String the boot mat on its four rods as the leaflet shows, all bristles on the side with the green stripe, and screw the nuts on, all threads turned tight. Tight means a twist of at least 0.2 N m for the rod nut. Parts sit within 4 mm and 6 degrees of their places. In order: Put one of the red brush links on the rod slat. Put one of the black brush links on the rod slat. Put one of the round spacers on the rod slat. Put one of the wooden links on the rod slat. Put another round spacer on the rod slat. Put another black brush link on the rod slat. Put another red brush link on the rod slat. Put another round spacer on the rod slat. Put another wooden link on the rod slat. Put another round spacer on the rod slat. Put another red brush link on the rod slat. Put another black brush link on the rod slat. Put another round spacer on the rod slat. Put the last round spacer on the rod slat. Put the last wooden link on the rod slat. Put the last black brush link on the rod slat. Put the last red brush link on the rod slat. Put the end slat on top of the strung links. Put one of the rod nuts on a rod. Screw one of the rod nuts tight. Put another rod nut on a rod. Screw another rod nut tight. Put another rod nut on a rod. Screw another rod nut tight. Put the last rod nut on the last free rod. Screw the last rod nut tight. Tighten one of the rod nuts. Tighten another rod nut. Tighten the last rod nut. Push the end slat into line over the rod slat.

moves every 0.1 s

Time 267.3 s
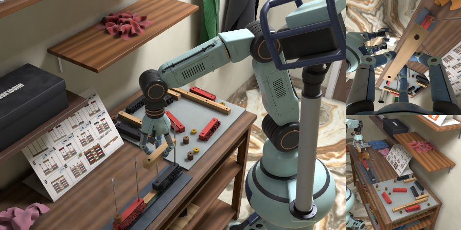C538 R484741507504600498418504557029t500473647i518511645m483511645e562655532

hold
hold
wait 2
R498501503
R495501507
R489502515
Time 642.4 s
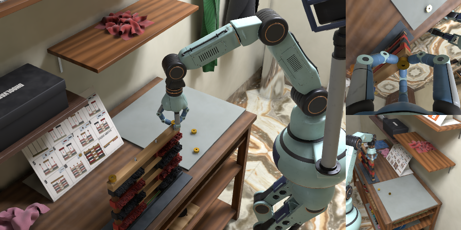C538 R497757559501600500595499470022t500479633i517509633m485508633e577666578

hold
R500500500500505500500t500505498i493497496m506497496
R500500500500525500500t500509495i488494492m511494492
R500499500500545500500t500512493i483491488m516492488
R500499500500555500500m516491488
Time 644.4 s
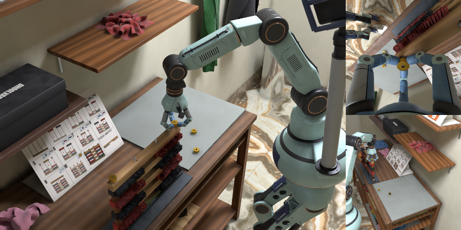C538 R497758559499600500405499531018t500483631i516507631m486509631e578666578

R501499500500528500500
R500499499500526500500
R500499500500520500500m520484481
R500499500500513500500
R500499500500510500500
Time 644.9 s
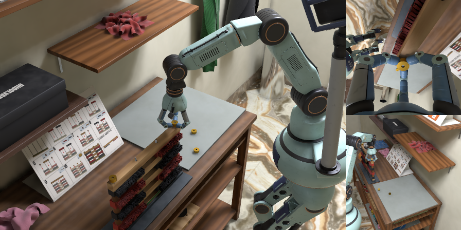C538 R497758559499600501421499562018t500483631i516507631m487509632e578666578

R500499500500509500500i476494482m519483481
R500499500500509500500
R501499499500509500500
R501499499500509500500
R500499500500509500500
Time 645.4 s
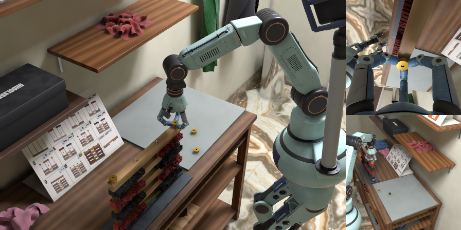C538 R497758559500600501434499575017t500482631i510512630m487509631e578666578

R499499500499510500500i482490485
R499499499500510500500i484488486
R500499499500509500500
R500499499500509500500
R499499499500510500500t500516489i485487487m518483481
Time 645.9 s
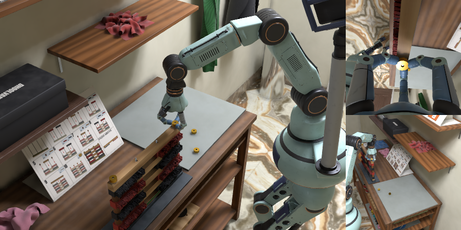C538 R497758559500600500448500585017t500482632i510512630m487509631e577666578

R499499499500510500500
R500500500500500500500
hold
hold
Ri485487487m517483481
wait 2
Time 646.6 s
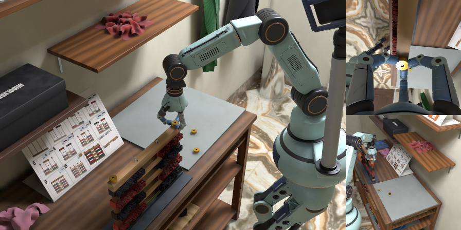C538 R497758559500600500449500586017t500481632i511511630m488508631e577666578

R499499498500503500500i486486487
R499498498500508500500
R499498497501511500500
R499498497501512500500
R498498498500513500500
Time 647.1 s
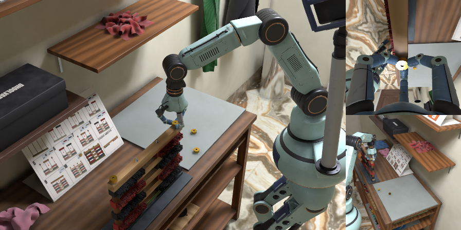C538 R498757559500600500464500593017t500481632i512509630m488509631e577666578

R498499498500513500500t500517487i485488488m516482481
R499499498500510500500
R499499498500507500500
R499499498500506500500
R498499498501505500500
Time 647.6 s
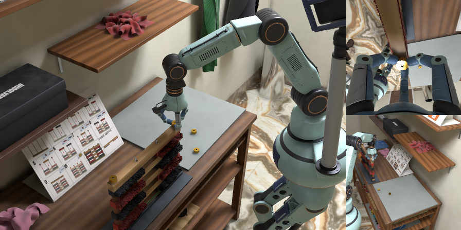C538 R498757559501600500477500597017t500480632i513508630m489509631e577666578

R498499498501505500500i485489488m514480481
R500500499500499500500
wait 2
R499499498500501500500t500518487i486489489m514480482
hold
R500500500500500500500
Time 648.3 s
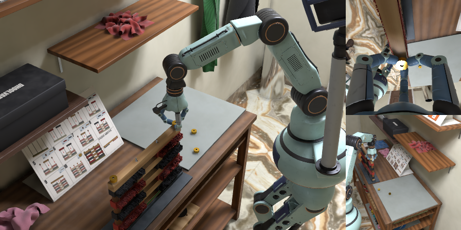C538 R498758559501600500477500597017t500480632i513508630m489509631e577666578

hold
hold
hold
R500500500500500500500i486490490m513480482
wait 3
Rt500516490i489492493m512484486
Rt500506497i495497498m505494496
Rt500499500i501500500m499500500
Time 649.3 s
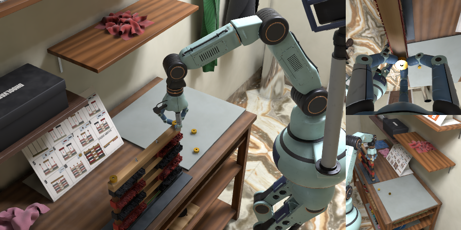C538 R498758559500600500475501597018t500479632i513508631m489509631e578666578

Rt500497500i502501500m497501500
Rt500496500i503502500m496502500
Rt500493500i508505501m489504500
Ri510505501m489504501
Rt500499500i507503501m492503501
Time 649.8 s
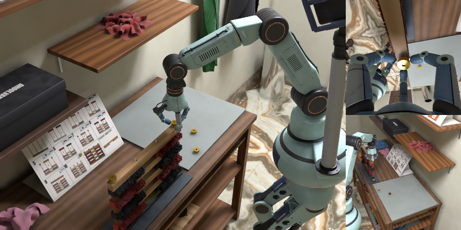C538 R498758559500600500476500597037t500471633i522513632m478513632e578666578

Ri503501501m497501501
hold
hold
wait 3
R500493500500501500500
R501485501500499500500
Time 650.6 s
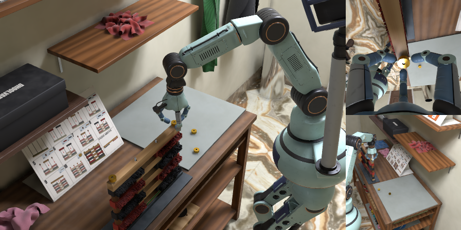C538 R498755559500600500476500597038t500473633i523513633m477513633e578666578

R506481509500492500500
R512482520500484500500
R518494531500474500500
R523510538500466500500
R523528538500461500500
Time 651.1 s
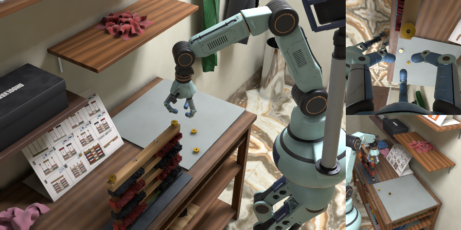C538 R507754574500600499436501577038t500473633i523513633m477513633e587660584

R520540533501460500500
R516548527501460500500
R514553523500459500500
R512556520500458500500
R510556518501459501500
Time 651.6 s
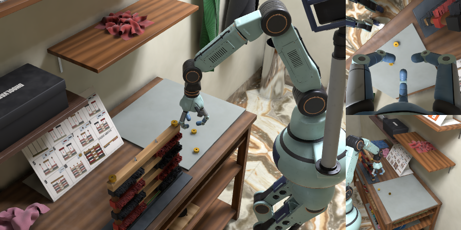C538 R515782588501600500400501509038t500473633i523513633m477513633e583663588

R510558516501459501500
R509556514500460501500
R507553513500462501500
R506548512501467500500
R505534508501476500500
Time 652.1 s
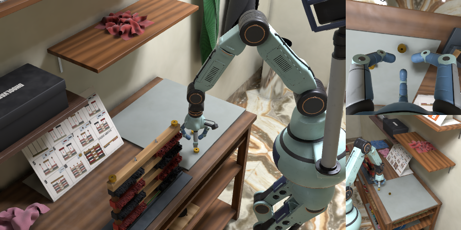C538 R519811595501600500417501444038t500473633i523513633m477513633e567674591

R503521504500485501500
R502509502500493501500
R501502501
hold
hold
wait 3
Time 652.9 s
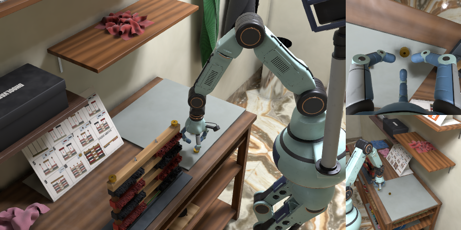C538 R520815596500600500423500436038t500473633i523513633m477513633e564677592

R501503499
R502506498
R502511498500499500500
R503515498
R502517498
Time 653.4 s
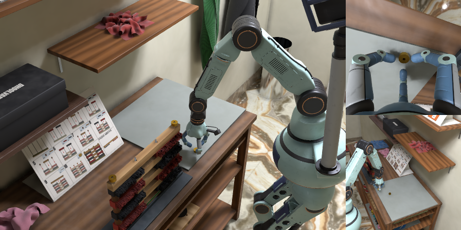C538 R521820595500600500424500435038t500473633i523513633m477513633e561679592

R501515498
R500511499
R500507500
hold
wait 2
Rt500506500i496498500m504497500
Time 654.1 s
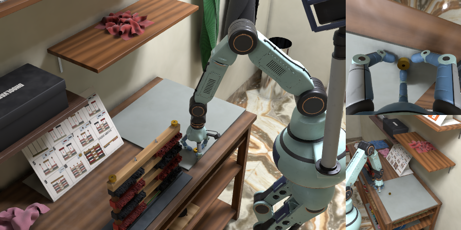C538 R521824595500600500424500435038t500473633i523513633m477513633e558683592

hold
Ri496498500m505497500
Rt500503500i496498500m505498500
Rt500502500i496498500m505498500
Rt500503500i496497500m505498500
